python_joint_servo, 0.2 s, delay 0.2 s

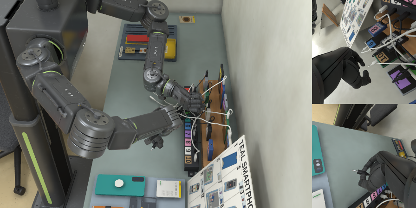R joints 97 52 -124 107 -63 54 87, 412 -195 107, 17 -8 -98, -62 76 -17, 0, tips 13 29 91, 16 45 92, 6 38 52, -9 37 46, -19 35 42. L joints 70 18 -104 102 -24 -66 18, 568 -57 195, 96 23 -14, -23 97 0, 6, tips 14 -26 90, 15 -53 92, 5 -37 62, -9 -34 55, -18 -32 50. Torso joints 791. Base. Camera 492 -991 1109, -7 70 -71, 99 11 0
right.servo_j([1.692, 0.910, -2.163, 1.870, -1.104, 0.942, 1.512])
right.gripper.move(0.000)
right.move_thumb(0.013, 0.029, 0.091)
right.move_index(0.016, 0.045, 0.092)
right.move_middle(0.006, 0.038, 0.052)
right.move_ring(-0.009, 0.037, 0.046)
right.move_little(-0.019, 0.035, 0.042)
left.servo_j([1.219, 0.309, -1.822, 1.787, -0.413, -1.147, 0.318])
left.gripper.move(0.006)
left.move_thumb(0.014, -0.026, 0.090)
left.move_index(0.015, -0.053, 0.092)
left.move_middle(0.005, -0.037, 0.062)
left.move_ring(-0.009, -0.034, 0.055)
left.move_little(-0.018, -0.032, 0.050)
torso.move(0.791)
base.move(0.000, 0.000, 0.000)

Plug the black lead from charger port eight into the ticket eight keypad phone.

right.servo_j([1.718, 1.104, -2.150, 2.047, -1.300, 0.654, 1.591])
right.move_thumb(0.016, 0.041, 0.086)
right.move_index(0.018, 0.035, 0.086)
right.move_ring(-0.009, 0.036, 0.047)
right.move_little(-0.018, 0.035, 0.043)
left.servo_j([1.217, 0.306, -1.824, 1.781, -0.416, -1.143, 0.321])
left.move_index(0.015, -0.053, 0.091)
left.move_little(-0.018, -0.033, 0.049)
torso.move(0.792)
